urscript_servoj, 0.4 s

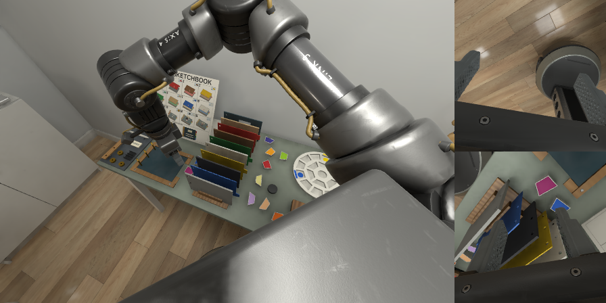R joints 111 -5 -115 94 -69 20 -91, 482 -14 188, 1 -11 -99, 99 14 -1, 57. L joints -29 137 21 111 -59 31 141, 456 440 309, 0 0 -100, 0 -100 0, 110. Torso joints 691. Base. Head -25 53. Camera 117 -30 639, 54 -25 -80, -42 -91 0
servoj([1.9430, -0.0857, -2.0030, 1.6490, -1.1960, 0.3456, -1.5865]) # right
rq_move(123) # right
servoj([-0.4990, 2.3844, 0.3718, 1.9409, -1.0298, 0.5375, 2.4540]) # left
rq_move(0) # left
set_torso([0.691])
set_base([0.000, 0.000, 0.0000])
set_head([-0.4343, 0.9267])

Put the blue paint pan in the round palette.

servoj([1.7258, -0.0847, -2.1129, 1.3062, -1.2263, 0.3368, -1.2978]) # right
set_base([0.000, 0.000, -0.0005])
set_head([-0.4333, 0.9268])
